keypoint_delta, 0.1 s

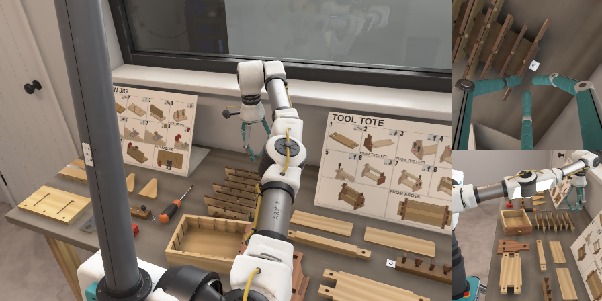R 34 718 1047, 0 100 0, 43 0 90, 20, tips 0 -16 199, 14 9 200, -14 9 200. Base. Camera 831, -5 55 83, 100 9 0

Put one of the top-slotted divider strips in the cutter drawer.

R488523498501500504497500496t500500499i500500500m500500500
